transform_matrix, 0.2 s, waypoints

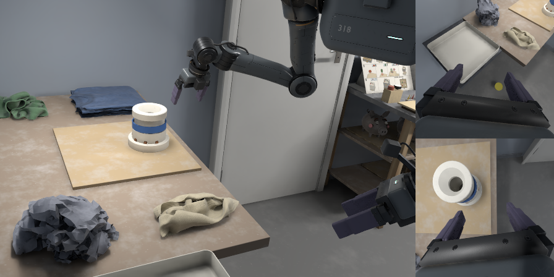R 129 -561 222, -13 -38 -92, -93 36 -1, 94. L 592 154 298, 19 -71 -67, -98 -13 -14, 94. Base. Camera 1292 282 735, -77 -49 -42, -57 82 9
right matrix: -0.335 -0.933 -0.133 0.129 -0.853 0.360 -0.378 -0.561 0.400 -0.013 -0.916 0.222; gripper: 0.094
left matrix: -0.011 -0.981 0.194 0.592 -0.688 -0.134 -0.713 0.154 0.726 -0.141 -0.673 0.298; gripper: 0.094
base: 0.000 0.000 0.000

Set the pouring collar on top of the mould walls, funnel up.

right matrix: -0.226 -0.968 -0.111 0.123 -0.864 0.252 -0.435 -0.543 0.449 -0.002 -0.893 0.225
left matrix: -0.011 -0.981 0.195 0.592 -0.688 -0.134 -0.713 0.154 0.726 -0.141 -0.673 0.298
